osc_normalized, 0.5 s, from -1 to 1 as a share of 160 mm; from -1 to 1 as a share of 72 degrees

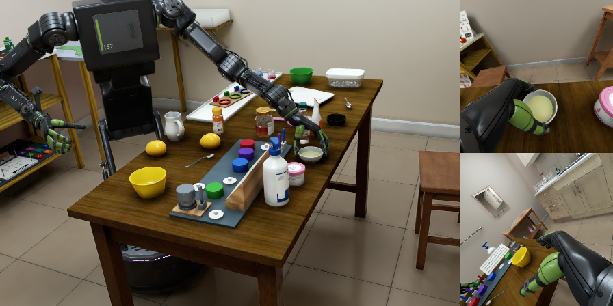R 377 -225 913, 41 87 -26, 90 -43 -1, 96, tips 15 -12 123, 21 106 124, 4 106 125, -13 107 122, -28 104 102. L 623 506 776, 38 -17 -91, -39 -92 1, 76, tips 16 -4 126, 21 -96 127, 4 -94 125, -12 -93 121, -28 -102 104. Base. Camera 1904 -155 1514, -86 25 -45, 32 94 -9

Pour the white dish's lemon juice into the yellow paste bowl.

[0.000, 0.000, 0.000, 0.000, 0.000, 0.000, -1.00, 0.000, 0.000, 0.000, 0.000, 0.000, 0.000, 0.000, 0.000, 0.000, 0.000, 0.000, 0.000, 0.000, 0.000, 0.000, 0.000, 0.000, 0.000, 0.000, 0.000, 0.000, -0.28, 0.000, 0.000, 0.000, 0.000, 0.000, 0.000, 0.000, 0.000, 0.000, 0.000, 0.000, 0.000, 0.005, 0.044, 0.019, 0.000, 0.000, 0.000]
